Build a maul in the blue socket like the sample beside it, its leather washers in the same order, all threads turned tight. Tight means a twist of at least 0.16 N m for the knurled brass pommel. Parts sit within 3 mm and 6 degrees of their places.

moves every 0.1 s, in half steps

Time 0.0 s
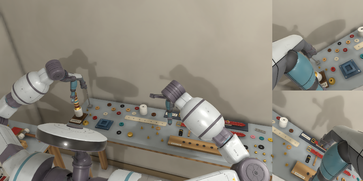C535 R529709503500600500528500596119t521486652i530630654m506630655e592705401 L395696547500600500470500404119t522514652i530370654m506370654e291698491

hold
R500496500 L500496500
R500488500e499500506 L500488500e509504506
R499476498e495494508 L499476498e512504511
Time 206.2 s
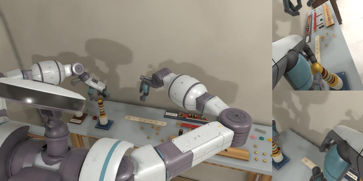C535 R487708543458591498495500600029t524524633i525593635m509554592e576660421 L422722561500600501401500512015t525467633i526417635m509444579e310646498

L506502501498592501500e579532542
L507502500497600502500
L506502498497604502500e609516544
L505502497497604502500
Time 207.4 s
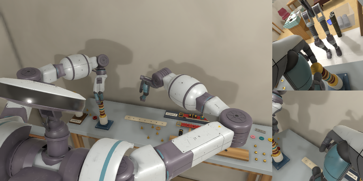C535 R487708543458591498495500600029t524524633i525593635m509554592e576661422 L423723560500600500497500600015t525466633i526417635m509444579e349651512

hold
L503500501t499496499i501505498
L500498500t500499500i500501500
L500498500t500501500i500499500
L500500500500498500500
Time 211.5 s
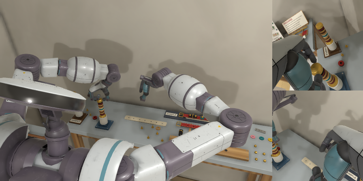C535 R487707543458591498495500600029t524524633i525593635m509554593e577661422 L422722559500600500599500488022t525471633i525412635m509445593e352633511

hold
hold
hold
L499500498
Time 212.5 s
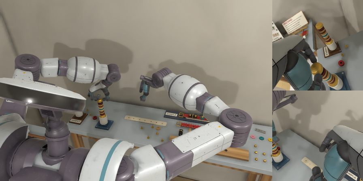C535 R487708543458591498495500600029t524524633i525593635m509554593e577661422 L422722559500600500599500487018t525469633i526415635m509445593e352633511

L500500500500502500500i499500500
L500500500500504500500t500501500i500502499
L500500500500508500500t500498499i501505498m500500497
L500500500500522500500t500495498i501509497m500501496
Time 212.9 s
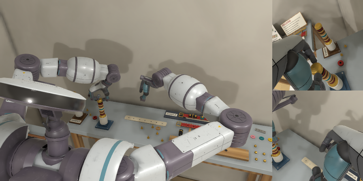C535 R487708543458591498495500600029t524524633i525593635m509554593e577661422 L422722559500600500599500484017t525468633i526416635m509445592e352633511

L500500500500544500500t500494498i501508497
L497500499499570498500t500492497i501508497m500500496e451476486
L496502500499592498500t500492498m500500496
L496500500499602498500i501508498m500500496e414476474
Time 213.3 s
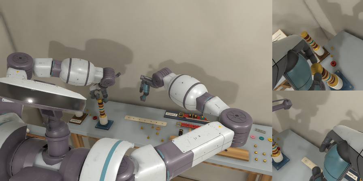C535 R488708543458591498495500600029t524524633i525593635m509554593e577660421 L422722559500600499581500441015t525467633i526418635m509446586e343629508

L496502500501604497500m500500496
L498502501501602497500m500500496e399494465
L499502503501602497500
L501502502498604497500m500499497e402504459
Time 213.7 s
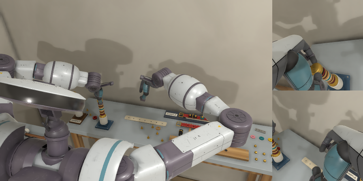C535 R487707543458591498495500600029t524524633i525593635m509554592e576660421 L422722560499600500519500402014t525467633i526418635m509446582e323627501

L498504501498602497500
L499502503500590496500e431510466
L499504503500576496500m500499498e458494475
L501504502498568497500
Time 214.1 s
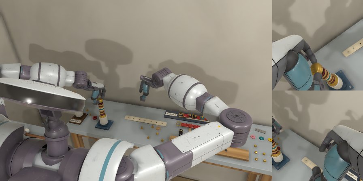C535 R487708543458591498495500600029t524524633i525593635m509554593e576660421 L422722560499600500454500411015t524467633i526418635m509445579e310627495

L501504502498562497500e482490488
L499504503498554497500
L500504504499550498500
L502502503499550498500e485548503
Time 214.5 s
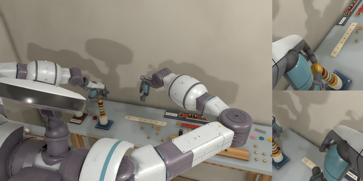C535 R487708543458591498495500600029t524524633i525593635m509554593e576660421 L422722560499600501422500437015t524467633i526418635m509444578e308627493

L504502502499552498500e480584506
L501504502499554498500e483598506
L501504502497556499500e497592509
L501504502497558499500
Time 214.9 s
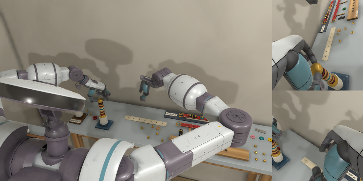C535 R487707543458591498495500600029t524524633i525593635m509554593e576660421 L422722561499600501404499472015t524467633i526418635m509444578e305644494

L504504502497566499500
L506504501497574499500
L504504500497586499500
L504504500496596500500e588526544
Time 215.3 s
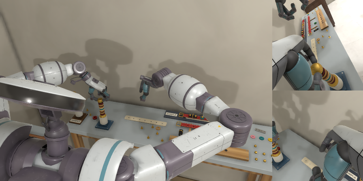C535 R487708543458591498495500600029t524524633i525593635m509554593e576660421 L422722560500600501403500525015t524467633i526418635m509444578e313654500

L504504500497602502500
L504502500497604502500e611510543
L503502498497604502500
L503502498498602504500e612486533
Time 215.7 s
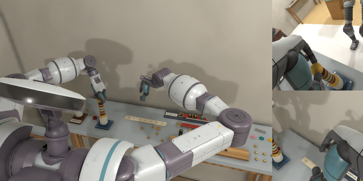C535 R487708543458591498495500600029t524524633i525593635m509554593e576660422 L423722560502600501446500584015t525467633i526418635m509444578e334657508

L503502498498590504500
L502500499498570504500e572484516
L502502499498544504500
L500502500500520504500
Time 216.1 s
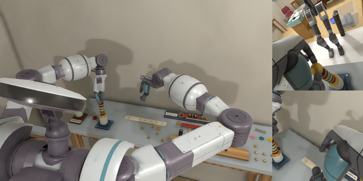C535 R488708543458591498495500600029t524524633i525593635m509554593e577661422 L424722560501600500495500600015t525467633i526418635m509444578e348654512

hold
hold
hold
hold
L501500502t500497499i500504499
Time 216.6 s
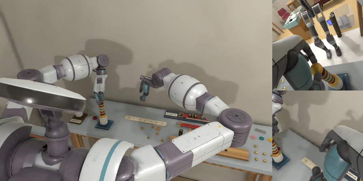C535 R487708543458591498495500600029t524524633i525593635m509554593e577661422 L423722560500600500497500600015t525467633i526418635m509444578e349654512

Lt500501500i500501500
L500500500i500499500
L500500500500496500500t500501500
L500500500500478500500t500501500i500499500
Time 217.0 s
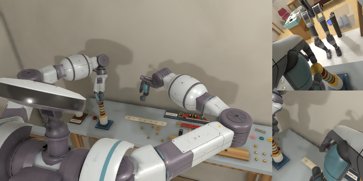C535 R487708543458591498495500600029t524524633i525593635m509554593e577661422 L423722560500600500496500600018t525468633i525416636m509444578e349654512

L501500502500456500500t500502500i500499500
L499502503500428500500t500504500i499497499e438502485
L498502501502408499500t500504500
L497500502501398497500i500498500e394496468
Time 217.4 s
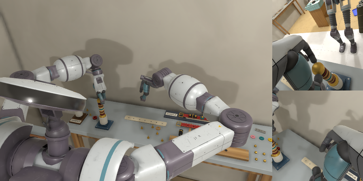C535 R488707543458591498495500600029t524524633i525593635m509554592e577660421 L424723560498600500451499587023t525472633i525413635m509444578e337654509

L496500500501396497500t500499500i500499500m500501505
L497498502501396497500m500502509e389486457
L498498501502396496500m500501510
L499498498502406496500m500500507e412474456
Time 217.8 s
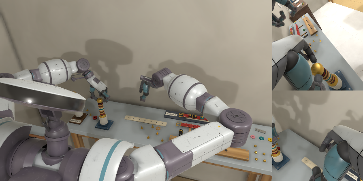C535 R487708543458591498495500600029t524524633i525593635m509554593e577661422 L423723561498600500405498530022t524472633i525412635m509446586e316652501

L499496498502416496500m500500504
L499498498502424496500e448458467
L499502498502434496500
L499498498503442498500
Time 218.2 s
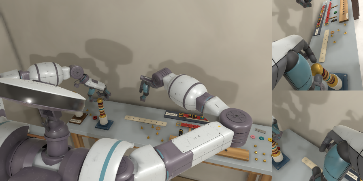C535 R487708543458591498495500600029t524524633i525593635m509554593e576660421 L422722561499600500403499474022t524471633i525412635m509446590e306644495

L499500498502444499500
L499500498502444499500
L499500498500446500500e494486494
L499500498501446502500e494518499
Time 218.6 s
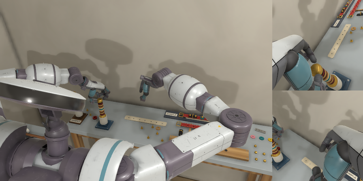C535 R487708543458591498495500600029t524524633i525593635m509554593e576660421 L422722560500600499421500438022t524471633i525412635m509446590e304638493

L500502500501446502500e494540502
L500500500503438501500m500500501
L499500498503430501500m500500502
L499498498501422502500
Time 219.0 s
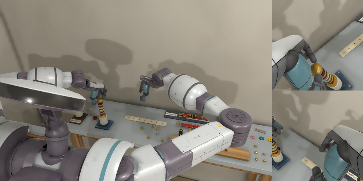C535 R487708543458591498495500600029t524524633i525593635m509554593e577661422 L422722560501600500456500410021t524471633i525412635m509446591e304644494

L501500497501410502500e560500535
L502500499502400503500m500500501
L502500499500396504500e594496546
L502502499500396504500
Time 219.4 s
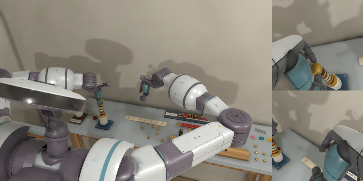C535 R487708543458591498495500600029t524524633i525593635m509554593e577660421 L421723560502600500524499403021t525471633i525412635m509446593e318644502

L502498499500396504500e605502542
L501502494499396506500
L502500496499396506500e608478531
L502502496498400504500e609442522
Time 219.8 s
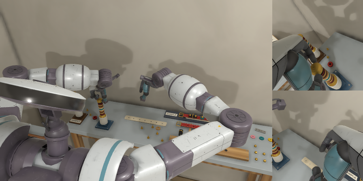C535 R487708543458591498495500600029t524524633i525593635m509554593e576660421 L422723559502600500584499446021t525471633i525412635m509446593e338644509

L502496499499418506500e593430511
L502496499498442504500e570446505
L501498497498470504500
L499498498498490501500
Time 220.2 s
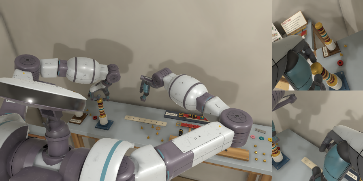C535 R488708543458591498495500600029t524524633i525593635m509554593e577660421 L422722559500600501599500487021t525471633i525412635m509446593e352633511

hold
hold
L500500500498502501500t499498500i500502500
L501502502498504501500t500495500i501505500
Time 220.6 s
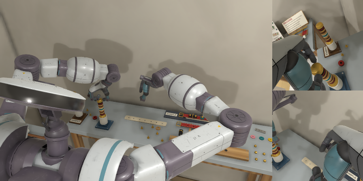C535 R487708543458591498495500600029t524524633i525593635m509554593e576660422 L422722559500600500599500488021t524471633i525413635m509446593e352634511

L501502502500504500500
Li500505500
L499500498500502500500t500502500i500501500
L500500500500506500500t500499498i500504498m500500497
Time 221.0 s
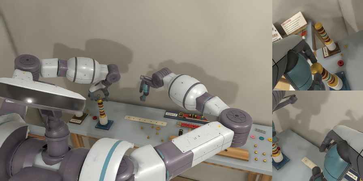C535 R487708543458591498495500600029t524524633i525593635m509554593e577660421 L422723559500600500599500486016t524468634i525416636m509446593e352633511

L500500500500524500500t500495498i501507497m500501496
L500500500500544500500t500493498
L498500501500570500500t500492498i501508498m500500496e454476487
L497500502499592498500m500500496
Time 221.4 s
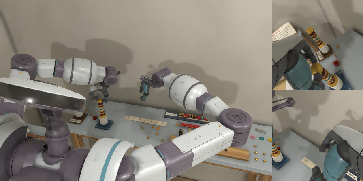C535 R488708543458591498495500600029t524524633i525593635m509554593e577660421 L422723559500600500590500456014t524467633i526418635m509447588e346631510

L496500500499602498500m500500496e414476474
L497502499499604498500m500500496
L498502501501604497500i501508497m500500496e399494465
L499502503500604496500
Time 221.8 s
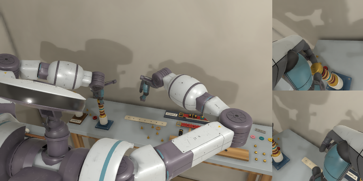C535 R487708543458591498495500600029t524524633i525593635m509554593e577661421 L422723560499600500536500407014t524467633i526418635m509446583e328627503

L499502503498604497500m500499497e402506459
L499502503498600497500
L499502503500588496500e435500466
L499504503500576496500m500499498e460490476
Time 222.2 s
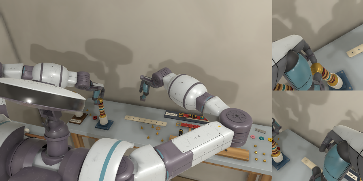C535 R487708543458591498495500600029t524524633i525593635m509554593e576660421 L421722560499600500466499406015t524467633i526418635m509445580e312628496

L501502502498570497500
L501504502498562497500
L499502503498554497500e492502495
L499502503499550498500
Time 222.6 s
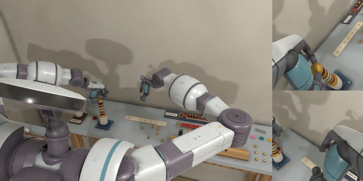C535 R488708543458591498495500600029t524524633i525593635m509554593e577660421 L422722560499600500428499431015t524467633i526418635m509445579e308627493

L502502503499550498500e484544501
L504502502499550498500
L501502502499552498500
L502502503499552498500
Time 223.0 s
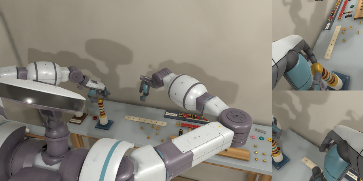C535 R487708543458591498495500600029t524524633i525593635m509554593e577660421 L422722561499600501408500462015t524467633i526418635m509445578e306636494

L501502502499554498500
L503504501497564499500
L503504501497574499500e542544528
L506502501498584501500
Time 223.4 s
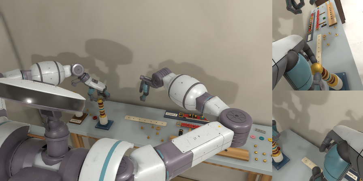C535 R487707543458591498495500600029t524524633i525593635m509554593e577660421 L422723561500600501400500507015t524467633i526418635m509445578e310646498

L506502501498594501500e581530541
L504502500497600502500
L504502500497602502500e608516542
L503502498498604504500
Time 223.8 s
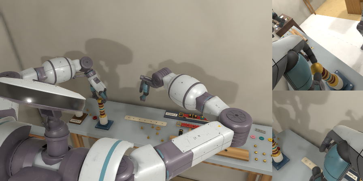C535 R487708543458591498495500600029t524524633i525593635m509554593e576660421 L423723561501600501428500570015t524467633i526418635m509445578e328652506

L502502496499604503500e610500534
L502502496498594504500
L502500499499576506500
L500500500499550506500e551494510
